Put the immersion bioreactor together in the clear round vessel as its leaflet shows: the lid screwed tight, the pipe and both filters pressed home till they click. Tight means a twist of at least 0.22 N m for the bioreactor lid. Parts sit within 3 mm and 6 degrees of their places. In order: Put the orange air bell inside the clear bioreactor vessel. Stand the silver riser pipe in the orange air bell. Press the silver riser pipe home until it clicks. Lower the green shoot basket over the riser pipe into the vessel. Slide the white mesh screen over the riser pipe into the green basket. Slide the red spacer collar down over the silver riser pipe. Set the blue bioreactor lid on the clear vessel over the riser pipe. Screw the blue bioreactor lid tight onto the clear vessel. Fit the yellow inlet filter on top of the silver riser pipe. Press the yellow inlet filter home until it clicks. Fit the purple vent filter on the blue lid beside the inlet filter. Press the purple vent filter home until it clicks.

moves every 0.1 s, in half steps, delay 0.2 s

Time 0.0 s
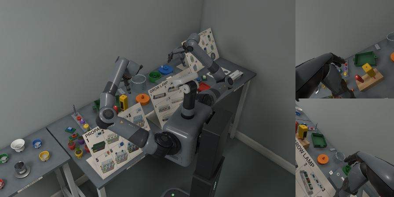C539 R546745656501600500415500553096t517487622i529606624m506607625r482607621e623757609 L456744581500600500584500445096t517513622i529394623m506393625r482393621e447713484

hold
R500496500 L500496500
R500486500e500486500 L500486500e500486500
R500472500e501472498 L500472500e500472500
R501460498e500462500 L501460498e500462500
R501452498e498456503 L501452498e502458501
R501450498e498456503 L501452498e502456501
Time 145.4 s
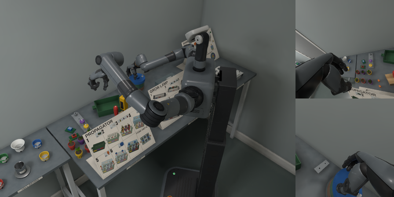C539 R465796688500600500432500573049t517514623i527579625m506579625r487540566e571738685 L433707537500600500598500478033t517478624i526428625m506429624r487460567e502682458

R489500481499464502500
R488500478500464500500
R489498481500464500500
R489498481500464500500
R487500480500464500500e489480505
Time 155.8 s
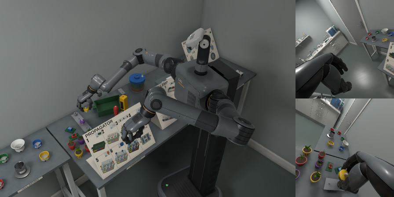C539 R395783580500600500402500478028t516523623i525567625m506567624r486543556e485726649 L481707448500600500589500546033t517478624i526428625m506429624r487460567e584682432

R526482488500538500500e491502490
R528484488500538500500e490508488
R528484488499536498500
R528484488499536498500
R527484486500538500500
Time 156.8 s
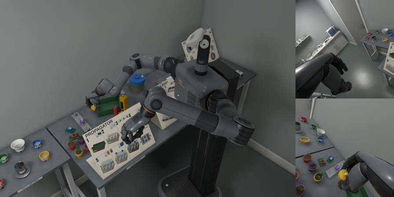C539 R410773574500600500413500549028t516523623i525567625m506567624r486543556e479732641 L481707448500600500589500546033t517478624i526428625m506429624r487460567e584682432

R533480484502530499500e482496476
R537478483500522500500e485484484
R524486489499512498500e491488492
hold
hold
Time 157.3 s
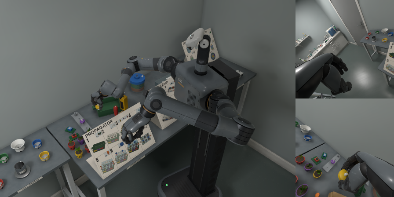C539 R419768570499600500429500571028t516523623i525567625m506567624r486543556e475732634 L481707448500600500589500546033t517478624i526428625m506429624r487460567e584682432

hold
R500500500
hold
R503500497
hold
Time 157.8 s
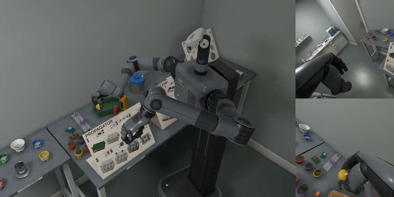C539 R419768570500600500430500571028t516523623i525567625m506567624r486543556e475732634 L481707448500600500589500546033t517478624i526428625m506429624r487460567e585682432

hold
hold
B500500497
B500500489
B500500476
R499500504 L499500503 B500500462
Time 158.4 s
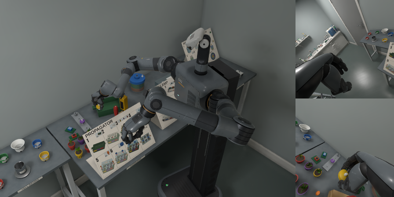C539 R419768570500600500430500571028t516523623i525567625m506567624r486543556e475732634 L480707448500600500589500546033t517478624i526428625m506429624r487460567e584682432

B500500451
L496498508 B500500443
R500500504 B500500436
B500500430
L500500500 B500500426
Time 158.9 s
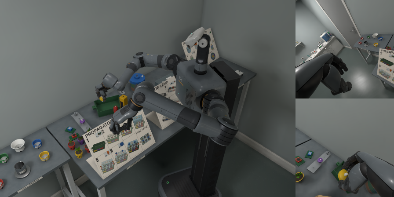C539 R423768593500600500441500581028t516523623i525567625m506567624r486543556e487732648 L465707464500600500595500532033t517478624i526428625m506429624r487460567e566682432

L501500502 B500500424
R501500502 B500500424
B500500426
B500500430
B500500437
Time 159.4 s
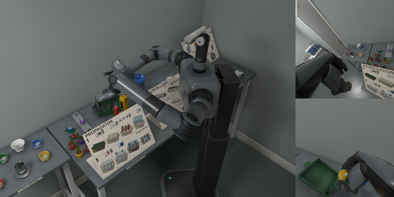C539 R439768635500600500466500594028t516523623i525567625m506567624r486543556e516732670 L444707499500600500600500505033t517478624i526428625m506429624r487460567e531682441

B500500444
L501500496 B500500454
R500500497t503520495 B500500465
R498500496 B500500478
L501500496 B500500489
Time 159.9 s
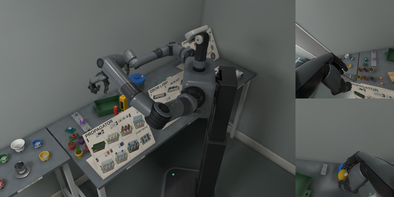C539 R461768666500600500488500599028t516523623i525567625m506567624r486543556e544732682 L434707532500600500598500482033t517478624i526428625m506429624r487460567e506682455

R498498496 L500500493
hold
hold
hold
hold
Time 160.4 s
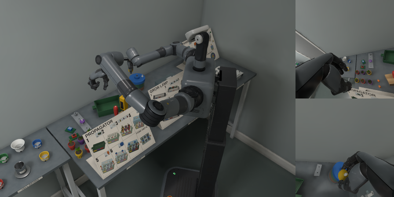C539 R465768670500600500493500600028t517523623i525567625m506566624r486543556e549732683 L433707538500600500597500478033t517478624i526428625m506429624r487460567e501682458

R506510523e517478511
R513518546e531464518
R519522562
R521528571
R522532579
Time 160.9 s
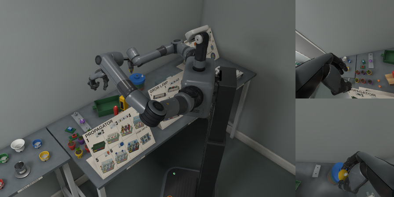C539 R466770675500600500492500600028t517523623i525567625m506566624r486543556e552728685 L433707538500600500597500478033t517478624i526428625m506429624r487460567e502682458

R523534582502500501500
R520534572
R517534561
R513542539
R507544519
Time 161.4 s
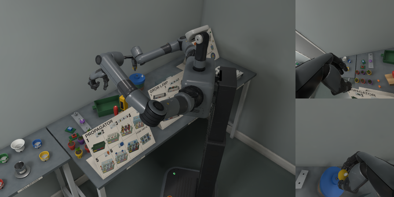C539 R472779696500600500492500600028t517523623i525567625m506566624r486543556e563724688 L433707538500600500597500478033t517478624i526428625m506429624r487460567e502682458

R501528506
hold
hold
R501500498
R503502499500498500500
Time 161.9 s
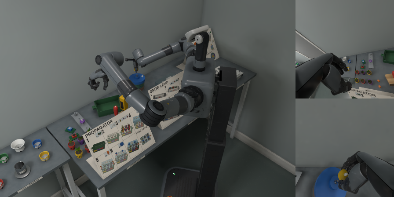C539 R473787701500600500492500600028t517523623i525567625m506566624r486543556e565726688 L433707538500600500597500478033t517478624i526428625m506429624r487460567e502682458

R504512498499498497500
R507522497
R505530496499500497500
R503532499
R500526500
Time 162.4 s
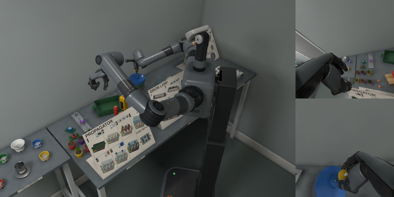C539 R474790701501600500492500600028t517523623i525567625m506566624r486543556e565727688 L433707538500600500597500478033t517478624i526428625m506429624r487460567e502682458

R500520500
R501512498
R501504498
hold
hold
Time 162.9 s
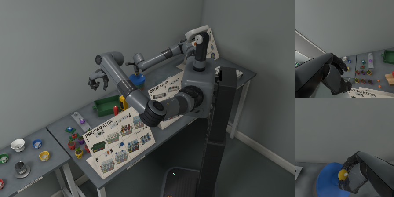C539 R474796701502600500492500600028t517523623i525567625m506567624r486543556e565730687 L433707538500600500597500478033t517478624i526428625m506429624r487460567e502682458

R500500500t502515497i499492498m500494498
R500498500t501505499i500497499m500498499
R500496500t500499500i500501500m500501500
R500492500t500499500i500501500m500501500
R504480498501500503500t500498500i500502500m500502500
R507468497t500498500i500502500m500502500
R504476498501500503500t500495500i501507500m500507500r500499502
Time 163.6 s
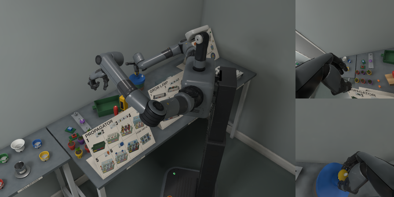C539 R475795701502600500492500600032t517521624i526569625m506568625r486543556e565730687 L433707538500600500597500478033t517478624i526428625m506429624r487460567e502682458

Rt500496500i501506500r500499505
Rt500499500i500504500r500498508
Rr500498507
Rr500499505
Rr500500503
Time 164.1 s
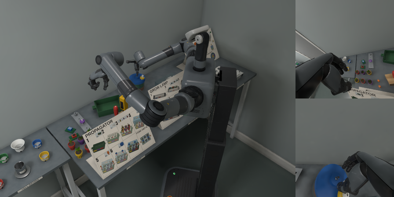C539 R475791700500600500492500600042t517517624i526576625m506575625r487541562e567727688 L433707538500600500597500478033t517478624i526428625m506429624r487460567e502682458

Rt500505500i500495500m500496500r500500502
Ri499494500m500495500
Rt500505500m500495500
Rt500504500i499494500m500495500
Rt500504500i499494500m500495500
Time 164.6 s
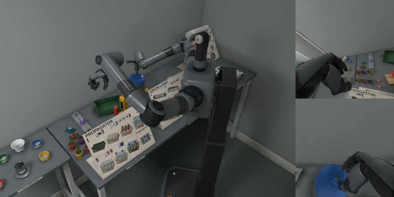C539 R475791700500600500492500600034t517522624i526571625m506572625r487540566e567727688 L433707538500600500597500478033t517478624i526428625m506429624r487460567e502682458

Rt500504500i499494500m500495500
Rt500504500i499494500m500495500
Rt500504500i499494500m500495500
Rt500504500i499494500m500495500
Rt500505500i499493500m500495500
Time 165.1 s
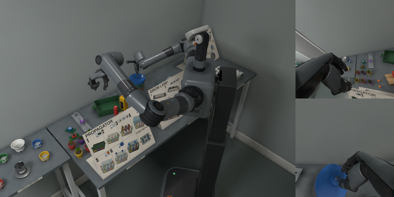C539 R475791700500600500492500600021t517527624i525563625m506565625r487540566e567727688 L433707538500600500597500478033t517478624i526428625m506429624r487460567e502682458

Rt500505500i499493500m500495500
Rt500505500i499493500m500494500
Rt500505500i500495499m500494500
Rt500505500m500494500
Rt500505500m500495500
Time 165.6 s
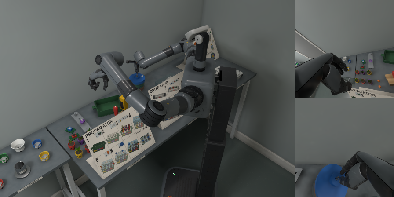C539 R475791700500600500492500600005t517534624i524554626m506557625r487540566e567727688 L433707538500600500597500478033t517478624i526428625m506429624r487460567e502682458

R500506500t500505500
R502512501t500505500
Rt500504498i500498499m500498498
R500502500t501508497i500495499m500497498r500501498
Rt500504498i500497499m500498499r500500497
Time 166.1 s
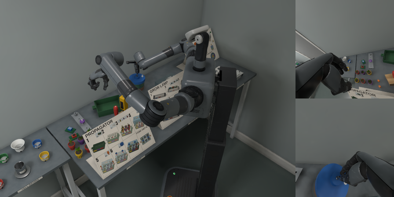C539 R475793700500600500491500600000t517539624i524552625m506551625r487540566e567728688 L433707538500600500597500478033t517478624i526428625m506429624r487460567e502682458

Rm500499500
Rr500500497
R500504500
R500508500r500501498
hold
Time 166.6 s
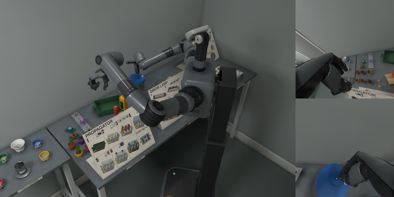C539 R475793700500600500492500600000t517540623i524551625m506550624r487540563e566728687 L433707538500600500597500478033t517478624i526428625m506429624r487460567e502682458

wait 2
Rt501503500i500499500m500499499
Rt500492502i501512503m500496495
Rt500477504i503529504m500488477r500500501
Rt498463502i504544501m500490461r500499503
Rt501461499i504542497m500499459r500499505
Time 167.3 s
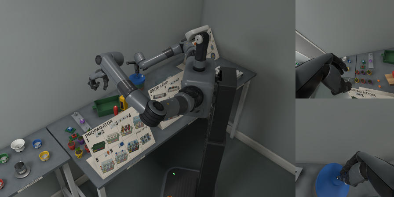C539 R475794700500600500492500600000t517537624i524557626m506548621r487541561e566729687 L433707538500600500597500478033t517478624i526428625m506429624r487460567e502682458

Rt501467495
Rt501479495i501513496
Rm500502497
hold
Rt500504501i500501500
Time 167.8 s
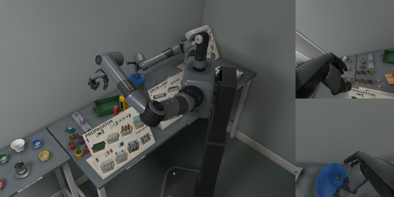C539 R475794700500600500492500600066t517490623i529602625m506543576r487540566e566729687 L433707538500600500597500478033t517478624i526428625m506429624r487460567e502682458

R502494501498490499500t500513502i500496500
R502482501495474497500t500518502i499490500
R503476499493466496500i499489500
R506476494493464496500t500511500i499490500
R512480493493464496500t500511500i499489500
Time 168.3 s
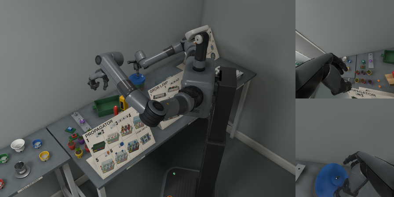C539 R475791700502600498479502598051t517501624i528594625m506544575r487540566e568726688 L433707538500600500597500478033t517478624i526428625m506429624r487460567e502682458

R517488489493464496500t500513500i499489500
R519496486496464495500t500512500i499490500
R519502486496464495500t500509500i499489500
R519506486494466494500t500506500i499488500
R519508486494466494500t500507500i499487500
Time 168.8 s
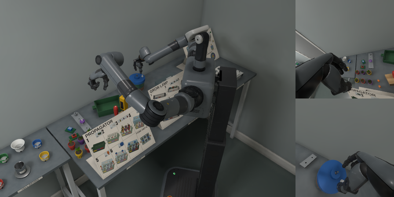C539 R479788697508600494447509585027t517518624i526579625m506544575r487540566e576715689 L433707538500600500597500478033t517478624i526428625m506429624r487460567e502682458

R519508486495464492500t500508500i499493500
R519508486497464493500t500504500i500495500
R519508486497464493500t500501499i500497499
R519508486498464492500t500502499i500499499
R518508483498464492500
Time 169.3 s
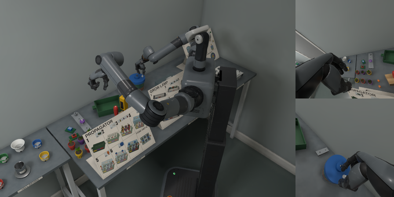C539 R485790693516599495423516562011t517527624i525565625m506544575r487540566e580706688 L433707538500600500597500478033t517478624i526428625m506429624r487460567e502682458

R518508483498466492500
R519508486498466492500
R519508486498464492500
R520508484500464493500
R518508483500464493500
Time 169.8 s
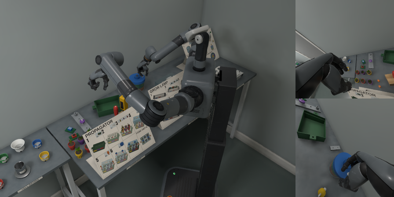C539 R490792689525597500408523532009t517529623i525565624m506544575r487540566e582700687 L433707538500600500597500478033t517478624i526428625m506429624r487460567e502682458

R520508484503464492500
R518508483503466492500
R518508483503466492500
R518508483503464492500
R520512484503464492500
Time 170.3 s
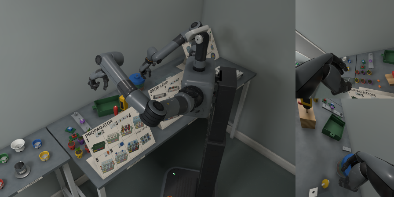C539 R496795685530595511405530500009t517529623i525565624m506544575r487540566e582697686 L433707538500600500597500478033t517478624i526428625m506429624r487460567e502682458

R520512484503464492500
R519514486504464493500
R517516485504464493500
R516518487504464493500
R515518488506466494500
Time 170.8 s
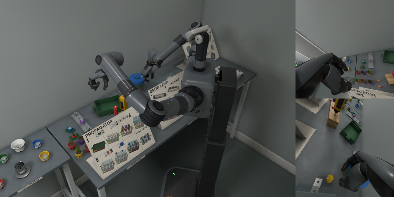C539 R501798682530592525412537469009t517529623i525565624m506544575r487540566e583697686 L433707538500600500597500478033t517478624i526428625m506429624r487460567e502682458

R515520488506466494500
R515520488506464494500
R512522489507464497500
R511524490507466497500
R509526494508464495500
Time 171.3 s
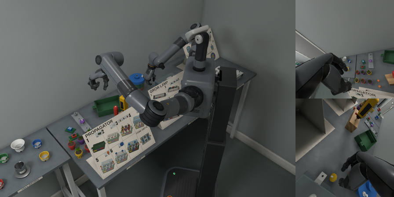C539 R505803679523589539429543444009t517529623i525565624m506544575r487540566e582700687 L433707538500600500597500478033t517478624i526428625m506429624r487460567e502682458

R508526495508464495500
R506526494507464497500
R505526496508466498500
R504530498507472500500
R504538498503480499500
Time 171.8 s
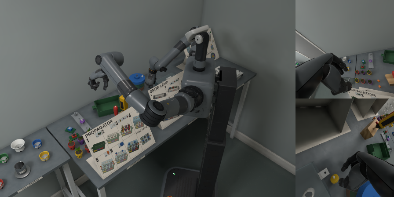C539 R506810677510585551454549427009t517529623i525565624m506544575r487540566e582707688 L433707538500600500597500478033t517478624i526428625m506429624r487460567e502682458

R501530498503490499500
hold
R500502500500500500500
R500498500
hold
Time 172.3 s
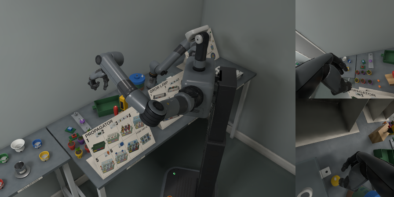C539 R507817677504584555463552423009t517529623i525565624m506544575r487540566e582713688 L433707538500600500597500478033t517478624i526428625m506429624r487460567e502682458

R502508504502508504500e496496499
R502522511505520508500e500508500
R504530517505524508500e506522499
R502532518505522508500
R504530517504516505500
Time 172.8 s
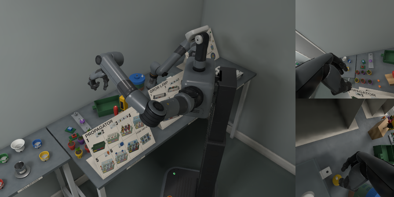C539 R507820679506583556454552428009t517529623i525565624m506544575r487540566e581714688 L433707538500600500597500478033t517478624i526428625m506429624r487460567e502682458

R505524515
R502514511
R499506504502500501500
R500500500
hold
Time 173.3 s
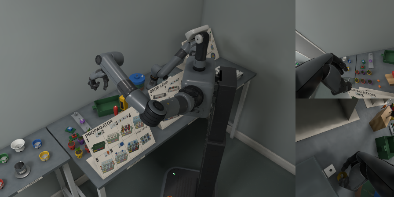C539 R508826683509582557446552434009t517529623i525565624m506544575r487540566e582719688 L433707538500600500597500478033t517478624i526428625m506429624r487460567e502682458

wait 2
Rt500502500i500498500
R499500502t500503500i500497500
hold
Rt500503500i500497500
Rt500503500i500497500
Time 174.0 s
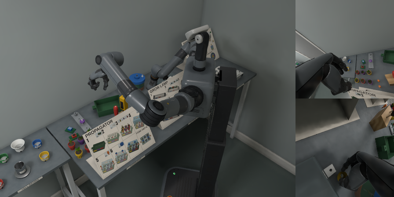C539 R508826683509581557446553434007t517530623i525563624m506544575r487540566e583719688 L433707538500600500597500478033t517478624i526428625m506429624r487460567e502682458

Ri500497500
Rt500503500i500497500
Rt500503500i500496500
Rt500503500
Rt500503500i500496500
Rt500503500i500496500
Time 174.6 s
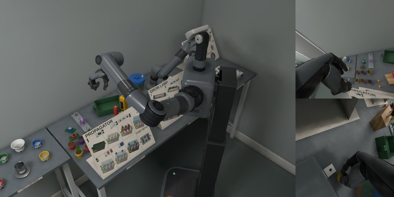C539 R508826683509581557446553434000t517535623i524557625m506544575r487540566e583719688 L433707538500600500597500478033t517478624i526428625m506429624r487460567e502682458

Rt500503500i500496500
Rt499500500i500499500
Rt501504498i500496498m500500498r500500499
R500498500t501506498i500495498m500500497r500500497
R497488498t501507498i499494498
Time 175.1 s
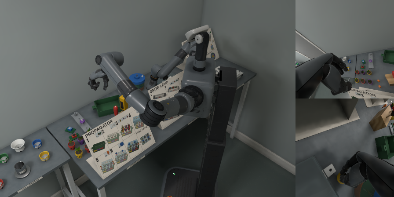C539 R508826683509581557446553434000t517537624i524554625m506544575r487540566e583719688 L433707538500600500597500478033t517478624i526428625m506429624r487460567e502682458

R493476493m500500497r500500497
R489470491i499496498m500500497r500500497
R488468490t501505499i500494498m500500497r500500497
R486468489t501506498i500494497m500500497r500500497
R488472490t501507498i499493497m500500497r500500497
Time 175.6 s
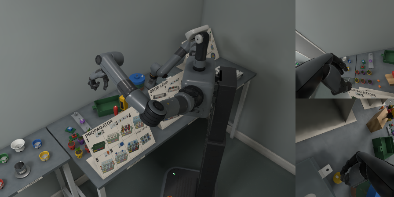C539 R506821682509581557446553434000t517540622i524551624m506544571r487540562e582717688 L433707538500600500597500478033t517478624i526428625m506429624r487460567e502682458

R494484494t501508498m500500497
Rm500500497r500501498
Rt501502499i500497499m500500497r500501498
Rt501500500i500499500r500502499
Rm500500501r500501501
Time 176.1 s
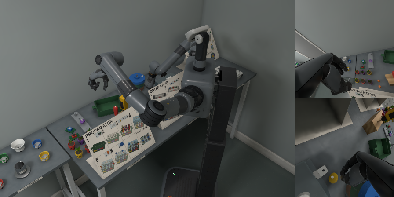C539 R504816680509581557446553434000t516542623i524551624m506544566r487541558e581714688 L433707538500600500597500478033t517478624i526428625m506429624r487460567e502682458

Rm500500502r500500502 Lt500505501i501493501m500506497
Rm500500503r500499503 Lt500517502i502482502m500520483
Ri500498499 Lt500528500i503472500m500525467
Rm500500502 Lt500529497i502474498m500520459
Rr500500501 Lt500521496i501483497m500510470
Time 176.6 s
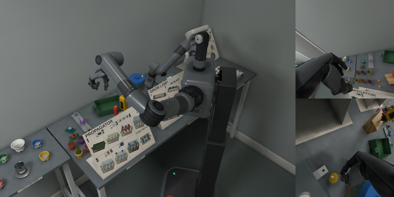C539 R504816680509581557446553434000t516540623i524552624m506544567r487541560e581714688 L433707538500600500597500478042t517487625i527417627m506442615r487460567e502682458

hold
Lt500504499m500501494
Lm500499496
R500498500 L500500500500498500500t500492502i500502501m500499497
R500480500t500491502i501509503m500500501r500500501 L501510496503488495500t500489502i499507501
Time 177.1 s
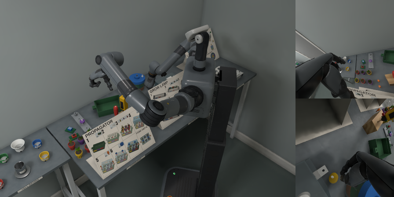C539 R504816680509581557446553434000t516540623i524552624m506544569r487541561e581714688 L433707538500600500597500478071t516513622i529395624m506457578r487460567e502682458

R500458500t500467503i503533504m500500504r500499504 L500520493507476490500i499511501
R500440500t501451499i505550500m500500506r500499505 L499524490509470487500t500490500i499512500
R498426499t500456497i504544497 L499524490509468487500t500490500i499512500
R493412493494506501500t501473495 L499526490510468488500t500490500i499512500
R486404489489514502500t500489497r500500501 L499526490510470488500t500488500i499513500
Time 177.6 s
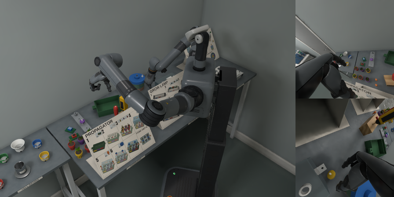C539 R504806680509581557446552434045t517505626i527589628m506544573r487540565e582707688 L433712536508600506600493496051t517500624i528408625m506456575r487460567e501682458

R475400484486520503500 L500526488510470488500t500488500i499512500
R466400475483526504500 L502526489512468489500t500490500i499512500
R457404467482528505500 L502526489514468490500t500492500i499512500
R453410462484528506500 L500526488513470492500t500493500i499510500
R451412461484526506500 L502524489513468492500t500492500i499505500
